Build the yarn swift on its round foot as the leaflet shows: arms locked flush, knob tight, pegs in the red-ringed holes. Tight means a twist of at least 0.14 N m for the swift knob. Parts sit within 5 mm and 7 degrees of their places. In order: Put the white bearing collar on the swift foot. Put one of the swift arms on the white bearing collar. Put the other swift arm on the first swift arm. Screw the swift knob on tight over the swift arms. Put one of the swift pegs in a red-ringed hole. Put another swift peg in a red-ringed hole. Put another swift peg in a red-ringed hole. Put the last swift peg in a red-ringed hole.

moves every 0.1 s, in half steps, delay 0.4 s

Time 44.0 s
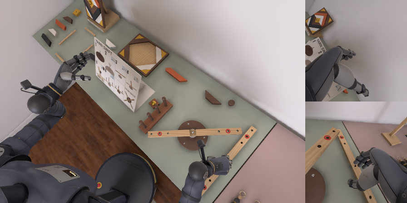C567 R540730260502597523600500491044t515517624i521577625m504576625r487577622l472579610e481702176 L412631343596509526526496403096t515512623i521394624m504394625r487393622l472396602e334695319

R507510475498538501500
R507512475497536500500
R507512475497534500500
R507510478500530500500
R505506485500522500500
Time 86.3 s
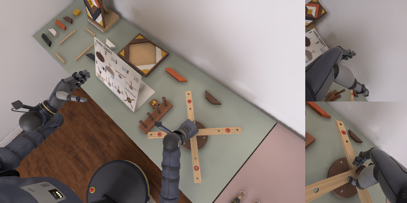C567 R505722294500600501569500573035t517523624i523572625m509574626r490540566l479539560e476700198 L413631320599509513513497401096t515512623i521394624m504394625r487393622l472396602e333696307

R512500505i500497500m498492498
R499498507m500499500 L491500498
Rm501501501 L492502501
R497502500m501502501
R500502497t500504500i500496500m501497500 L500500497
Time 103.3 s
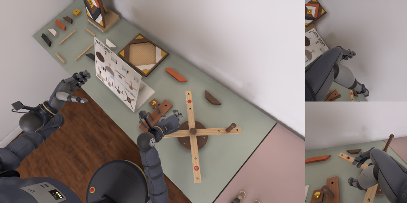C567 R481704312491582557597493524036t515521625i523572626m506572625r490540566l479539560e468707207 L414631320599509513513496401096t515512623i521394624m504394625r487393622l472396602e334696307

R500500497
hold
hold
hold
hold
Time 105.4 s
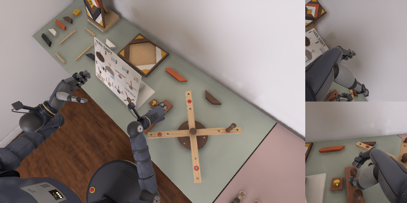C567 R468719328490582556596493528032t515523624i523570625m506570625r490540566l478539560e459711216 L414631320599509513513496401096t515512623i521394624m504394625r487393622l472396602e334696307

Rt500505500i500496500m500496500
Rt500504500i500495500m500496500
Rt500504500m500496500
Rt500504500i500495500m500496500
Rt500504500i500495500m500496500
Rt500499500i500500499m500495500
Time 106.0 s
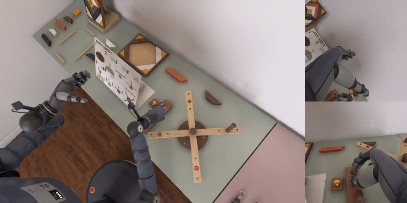C567 R468719327490582557596493528022t515528624i523566625m506566625r490540566l478539560e459711216 L414631320599509513513496401096t515512623i521394624m504394625r487393622l472396602e334696307

Rt500505498i500498499m500499499r500500499
Rt501512496i499496498m500498498r500500497l501500498
Rt501516495i499494498m500497497
Rt501511497i499494499m500496498r500500497l501500497
Rr500500497
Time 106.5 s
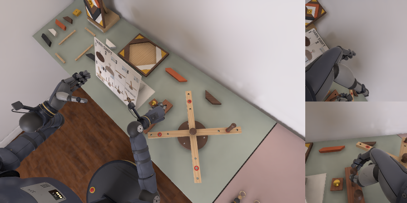C567 R468719327490582557596493528017t515529625i524562625m506561626r490540566l478539560e459711216 L413631320599509513513496401096t515512623i521394624m504394625r487393622l472396602e334696307

Rr500500497l501500497
Rt501511497i499493498m500495499r500500497
Rr500500497l500500498
Rl500500498
R499498499t502512497m499495498r500501497l500500498
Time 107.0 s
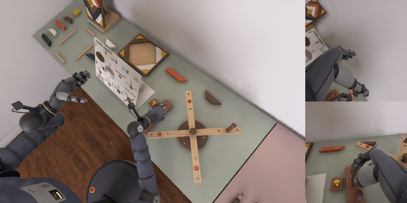C567 R468719327490582557596493528015t515532624i524562626m506562624r490540562l479539556e459711216 L414631320599509513513496401096t515512623i521394624m504394625r487393622l472396602e334696307

R499480499l500501498
R500462497t502513497
R508448497t502513496i498493498m500495498r500501499l500501499
R520442499l500501499
R547440501t502514496r499501499
R570442503i499492497r499501499l500501499e535458518
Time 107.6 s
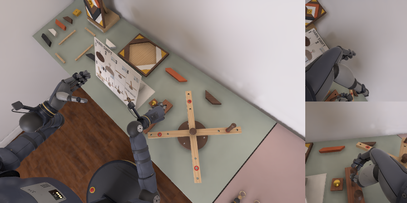C567 R468716328490582557596493528014t515532624i524562626m506561625r490541557l479540552e459710218 L414631320599509513513496401096t515512623i521394624m504394625r487393622l472396602e334696307

R584450502i499491497m500494498e539456513
R587456502t501514495r500501499e535458512
R588462503e529460512
R591468503e523460513
R592476504e521462513
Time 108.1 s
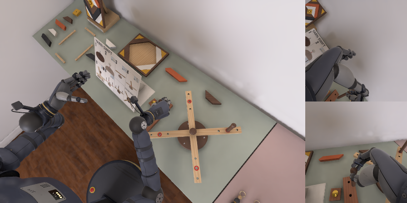C567 R479701329490582557596493528014t515532624i524562625m506561625r490542556l478541551e467701221 L413631320599509513513496401096t515512623i521394624m504394625r487393622l472396602e334696307

R589486502e519464514
R574498501e512472513
R552506501
R528506498
hold
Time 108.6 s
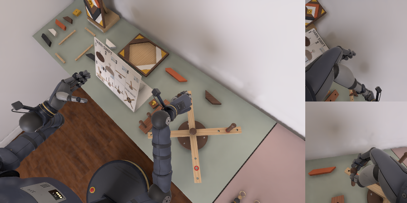C567 R504692330489582556596493528014t515532624i524562625m506561625r490543556l478542551e474691223 L413631320599509513513496401096t515512623i521394624m504394625r487393622l472396602e334696307

hold
hold
hold
hold
R494506513
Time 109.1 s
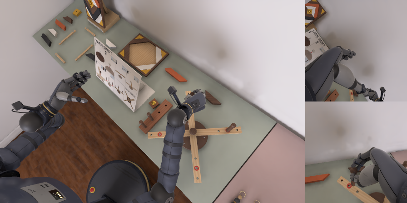C567 R514693331489582557596493528014t515532624i524562625m506561625r490543556l478542551e475689223 L414631320599509513513496401096t515512623i521394624m504394625r487393622l472396602e334696307

R490512526497500500500
R492518525496500502500
R494522513
R496514504
hold
R498500496
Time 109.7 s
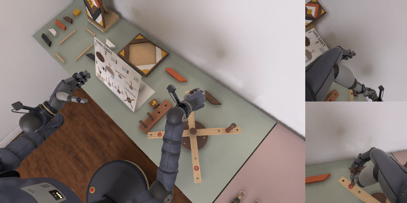C567 R513694335489583555596494528014t515532624i524562625m506561625r490543556l478542551e474688227 L414631320599509513513497401096t515512623i521394624m504394625r487393622l472396602e334696307

hold
hold
hold
Rt503514496m500494497
R500502494
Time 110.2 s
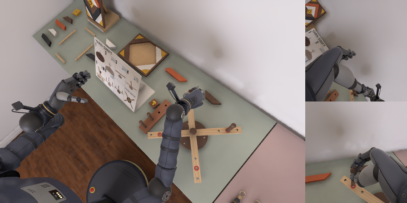C567 R513697336489583555596494528014t515532624i524562625m506561625r490543556l478542551e473688228 L414631320599509513513497401096t515512623i521394624m504394625r487393622l472396602e334696307

R498504496
R500506497
R499506499
R497506497
R497508497
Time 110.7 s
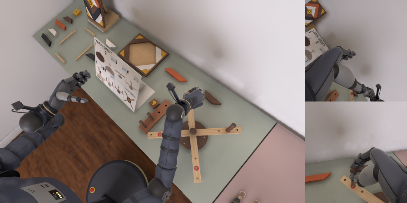C567 R513697336489583555596494528014t516532624i524562625m506561624r490543556l478542551e473688228 L414631320599509513513496401096t515512623i521394624m504394625r487393622l472396602e334696307

R498508496
R498508496
R498506496
hold
Rt501514495i498491497m500495498
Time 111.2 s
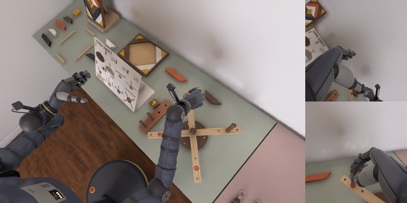C567 R513699336489583555596495528014t516532624i524562625m506561624r490543556l478542551e473689227 L414631320599509513513496401096t515512623i521394624m504394625r487393622l472396602e334696307

hold
hold
R500500497
R500502497
R500508497
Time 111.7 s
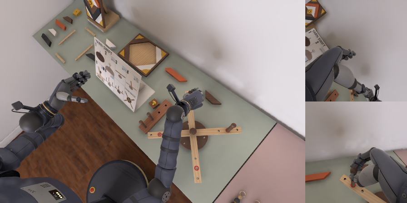C567 R513700336489583555596494528014t516532624i524562625m506561624r490543556l478542551e473690227 L414631320599509513513496401096t515512623i521394624m504394625r487393622l472396602e334696307

R499516499
hold
R498504496
hold
hold
Rt500511497i499493498m500497499
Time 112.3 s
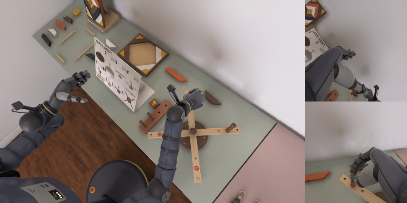C567 R513702336489583555596495528014t516532624i524562625m506561624r490543556l478542551e472690227 L414631320599509513513496401096t515512623i521394624m504394625r487393622l472396602e334696307

Rt500504499i500498499m500499499
R499498499t500499500i500501500m500501500
R500494494t501498500i500502500m500502500
R502480483t500497500i500503500m500503500
R502468470t500496500i500504500m500504500
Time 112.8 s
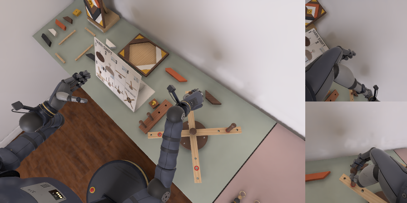C567 R513702336489583555596494528014t515532624i524562625m506561625r490543556l478542551e472690227 L414631320599509513513496401096t515512623i521394624m504394625r487393622l472396602e334696307

R485470460t500492500i500508500m500508500r500500503l500499504
R460482454r500499503l500499503
R431502452m500505501r500498507l501498506e498528466
R412520451t500498500m500503501r500499504l501499503e491538462
R401528452501500501500r500500504l500500503e481544464
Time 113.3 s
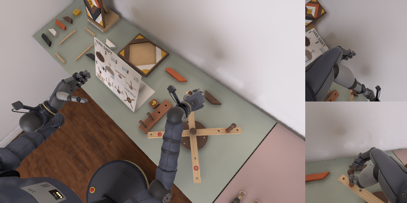C567 R513697332489583555596494528023t515527624i524566625m506565625r490543556l478542551e474691223 L414631320599509513513496401096t515512623i521394624m504394625r487393622l472396602e334696307

R401530452r500500502l500500502e477544469
R401530452500500500500r500500502e476540470
R401530452500500500500r500500502
R401528452r500500502l501500501
R402528453501500499500
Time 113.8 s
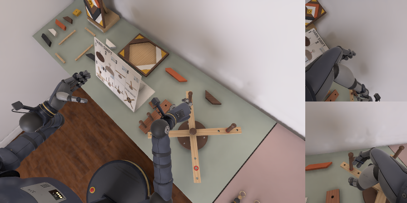C567 R493699319489582556596494527035t515521624i524572625m506572625r490541563l478540557e471702211 L414631320599509513513496401096t515512623i521394624m504394625r487393622l472396602e334696307

R417526461r500499501
R437520471
R466512484
R487506494l500499501
hold
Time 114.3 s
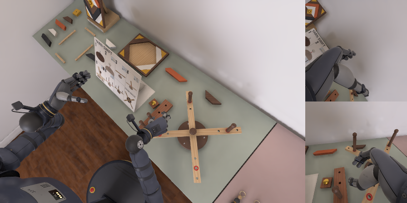C567 R467707307491582557596492527036t515521624i524572625m506572625r490541565l479540559e463712203 L414631320599509513513497401096t515512623i521394624m504394625r487393622l472396602e334696306

hold
R494516516m500499500e498498514
R488530535501498501500t500505500i500498500m500497499l500501499
R486538543t500502500m500498500l500501500
R485536541t500505499i500497499m500497499l500500499
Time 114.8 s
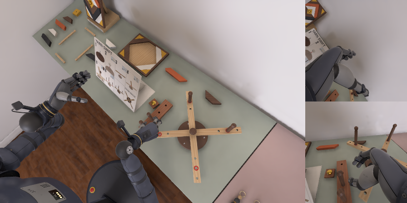C567 R461709304490582557596493527036t515521624i524572625m506572625r490540566l479539560e462713202 L414631320599509513513496401096t515512623i521394624m504394625r487393622l472396602e334696307

R486532533t500499500i500499500m500500501l501500500
R492524525i500501500
R495512512i500501501l500500501
hold
Rm500500499
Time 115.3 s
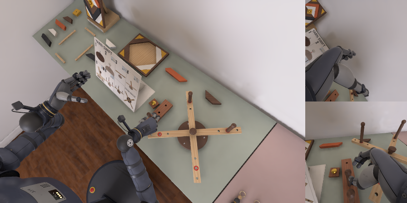C567 R458716314489582557596493528029t516525624i524569625m506569625r490540566l478539559e457715208 L414631320599509513513496401096t515512623i521394624m504394625r487393622l472396602e334696306

R500502497
Rt500503501i500495500m500495500
Rt500504500i500494500
R500500497t500505500i500494500m500495500
Rt500505500i500494500m500494500
Rt500504500i500494500m500494500
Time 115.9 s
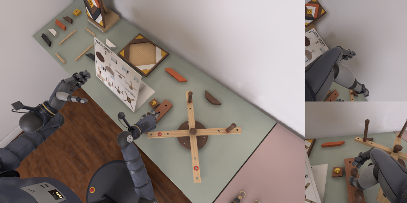C567 R457719317489581557596493527031t515523624i524570626m506570625r490540566l478539560e456715209 L414631320599509513513496401096t515512623i521394624m504394625r487393622l472396602e334696306

Rt500504500i500494500m500495500
Rt499500500m500499500
Rt500507498i499497498m500497498l501500499
Rt501513496i499495497m500495497r500500497l501500497
Rt501516495i499494497m500494497
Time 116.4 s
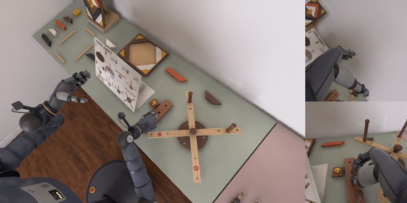C567 R457719317489581557596493527017t515529625i524561626m506562626r490540566l478539560e456715209 L414631320599509513513496401096t515512623i521394624m504394625r487393622l472396602e334696306

Rt501511497i499495499m500495498r500500497l501500497
Rr500500497l501500497
Ri498494498
Rt501511497r500500497l500500498
Rr500500497l500500498
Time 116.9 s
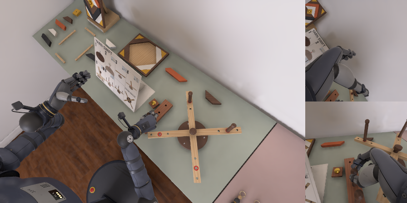C567 R457719317489581557596493527014t515531624i524560625m506561625r490540563l479539557e456715209 L414631320599509513513496401096t515512623i521394624m504394625r487393622l472396602e334696306

R500498497t501512497m500494498l500500498
R500480497r500501498l500501498
R501458496r500501498
R509442487e520480520
R520436472t501513496r499501499l500501499e530476511
R537436453i499494498e536476492
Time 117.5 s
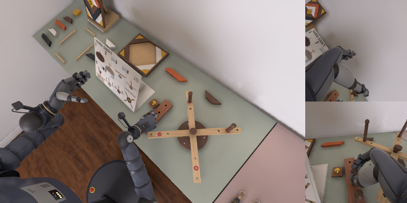C567 R457717317489581557596493527014t516530624i523560625m507561625r490540558l479540553e456715210 L414631320599509513513496401096t515512623i521394624m504394625r487393622l472396602e334696306

R547442438t501514496r500502499l500501499e540478474
R555448429i499493498m499493497e542478459
R558456426t501515496e540478450
R559462424t501515495r499501499e538478443
R561466423e535476437
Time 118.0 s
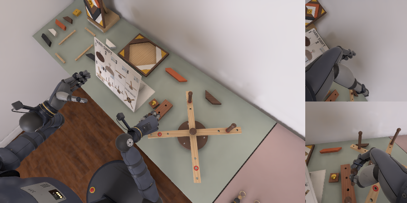C567 R464701308490581557596493527014t516531624i524559625m507561625r490541557l478541551e465709208 L414631320599509513513496401096t515512623i521394624m504394625r487393622l472396602e334696307

R561472423e530476433
R562476421e524474428
R563480420
R563484417
R563492417
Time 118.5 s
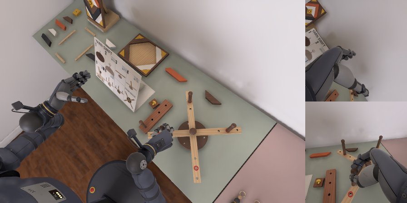C567 R481690288489581557596493527014t516531624i524559625m506561625r490543556l478542551e475703189 L414631320599509513513496401096t515512623i521394624m504394625r487393622l472396602e334696307

R565496418
R565502418
R565508418
R563516420
R559524424
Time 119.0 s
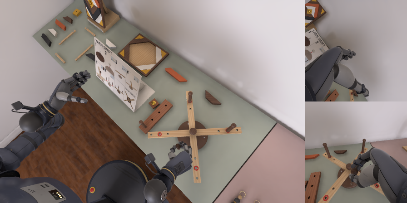C567 R498686266489581557596493528014t516531624i524559625m506561625r490543556l478542551e475698165 L414631320599509513513497401096t515512623i521394624m504394625r487393622l472396602e334696307

R547528438
R533526454
R517516475
hold
R499502499
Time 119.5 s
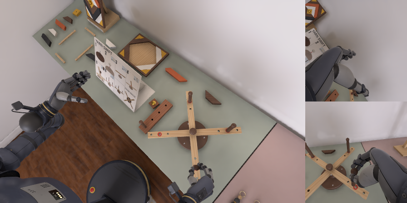C567 R515691246489581557596493528014t516531624i524560625m506561625r490543556l478542551e465702152 L414631320599509513513497401096t515512623i521394624m504394625r487393622l472396602e334696307

hold
hold
hold
R492504512497500500500
R486510525496500502500
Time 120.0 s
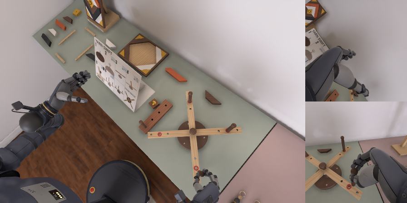C567 R517693243490581557596493527014t516531624i524560625m506561625r490543556l478542551e463703151 L414631320599509513513496401096t515512623i521394624m504394625r487393622l472396602e334696307

R487516523496500502500
R491520513
R496514504t500514496
hold
hold
R497500497
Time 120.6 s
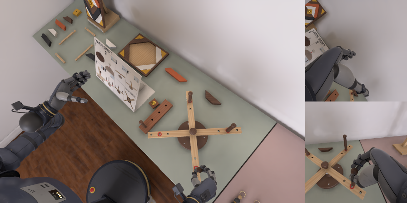C567 R515695248489583555596495528014t516531624i524560625m506561625r490543556l478542551e465702152 L414631320599509513513496401096t515512623i521394624m504394625r487393622l472396602e334696307

hold
R497502497
R497504497
R497506497
R497506497
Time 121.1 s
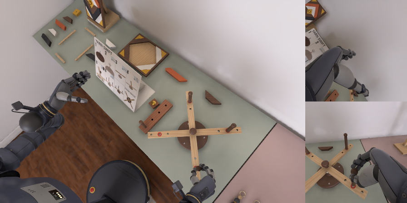C567 R514696249489583555596495528014t515531624i524559625m506561625r490543556l478542551e465703153 L414631320599509513513496401096t515512623i521394624m504394625r487393622l472396602e334696307

R497508497
R500508497
R500508497
R498508496
R498508496
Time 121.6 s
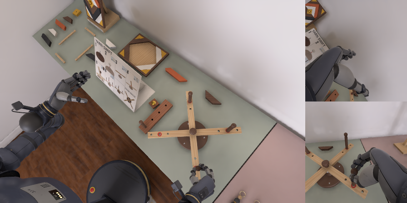C567 R514697249489583555596495528014t515531624i524559625m506561625r490543556l478542551e464703152 L414631320599509513513496401096t515512623i521394624m504394625r487393622l472396602e334696307

R499508499
R499506499
hold
R498500496
hold
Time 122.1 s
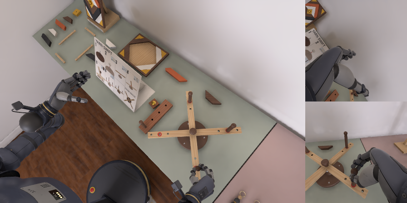C567 R514699249489583555596495528014t515531624i524559625m506561625r490543556l478542551e463704152 L414631320599509513513496401096t515512623i521394624m504394625r487393622l472396602e334696307

hold
hold
R500510497500500503500
R503518497
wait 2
R498502496
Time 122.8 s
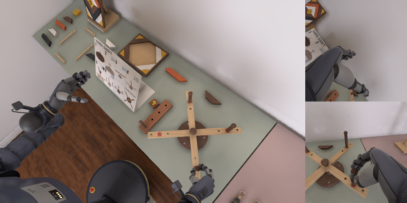C567 R514700249489583555596495528014t515531624i524559625m506561625r490543556l478542551e463704152 L414631320599509513513496401096t515512623i521394624m504394625r487393622l472396602e334696307

hold
hold
R500500497t500511497i499494498m500495498
R499498499t500504499i500498499m500498499
Rt500499500i500501500m500501500
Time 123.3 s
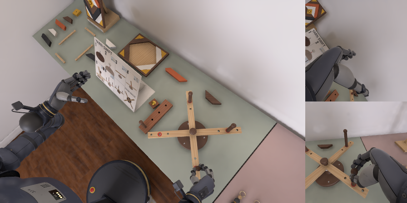C567 R514702248488583555596496528014t515531624i524559625m506561625r490543556l478542551e462705152 L414631320599509513513496401096t515512623i521394624m504394625r487393622l472396602e334696307

R500496494t500498500i500502500m500502500
R503482484t500497500i500504500m500503500
R503468476t500496500i500504500m500504500
R485460487500498500500t500492500i500511500m500509500r500498504l500500503
R464460508500494500500t500494500r500499504l500499503
R443474537503492500500r500498507l501498506
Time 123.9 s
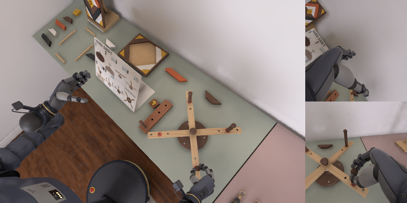C567 R514701248488583555596496528018t515528624i524561625m506563625r490543556l478542551e463704152 L414631320599509513513496401096t515512623i521394624m504394625r487393622l472396602e334696307

R424494558503492500500l501499504
R416504567500490500500r500500504l500500503
R416508567500490500500r500500502l500500502
R417514566501490499500r500500502
R419518564503490500500
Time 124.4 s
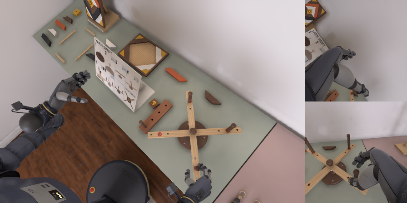C567 R506692251486582555595495531035t515521624i524572625m506572625r490541561l478540556e466702154 L414631320599509513513497401096t515512623i521394624m504394625r487393622l472396602e334696307

R419520564503490500500r500500502l501500501
R417522566501490499500
R417526566501490499500
R420532566501490501500l500499501
R422536564501490501500
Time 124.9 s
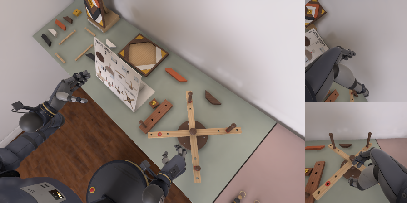C567 R483695270481582554592495540036t515521624i524572625m506572625r490540565l478540558e470705168 L414631320599509513513496401096t515512623i521394624m504394625r487393622l472396602e334696307

R426538560501490499500e471528565
R438536549501492499500e475520550
R454530534500494500500
R475518516
hold
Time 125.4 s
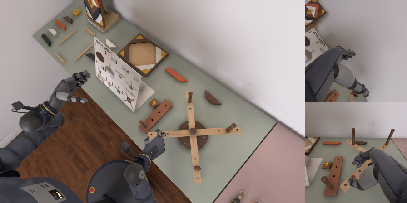C567 R461703289477582553588494548036t515521624i524572625m506572625r490540566l478539560e464713186 L414631320599509513513496401096t515512623i521394624m504394625r487393622l472396602e334696307

R500502497
hold
R497504500
R491516513t501505499i499498499m500498499r500500499l501500499
R483530528503500500500t500502500i500498500m500499500l501500500
